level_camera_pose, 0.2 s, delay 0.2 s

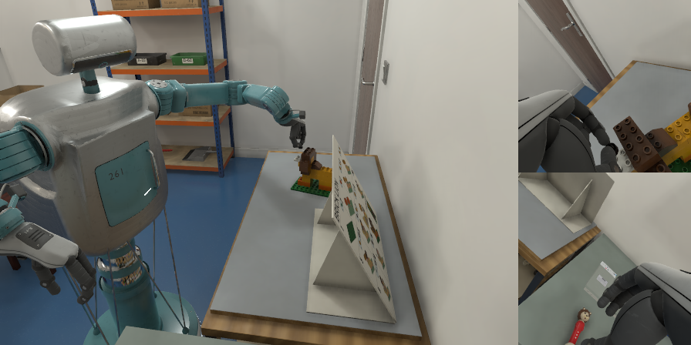R -337 436 422, 0 100 0, 98 0 -18, 43, tips 15 18 124, 21 76 125, 4 76 126. L 128 489 1111, 15 98 -8, -44 -1 -90, 0, tips 18 -35 106, 19 -54 108, 6 -45 63. Base. Camera 659, -2 47 88, 100 4 0
R416609356500600500598500482043t500500500i500500500m500500500 L532622528515598492456499410000t500500500i500500500m500500500 B500500500

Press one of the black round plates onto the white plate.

R416609356500600500598500482044i500501500 L532629527516598492456500410000t500497498i500503498
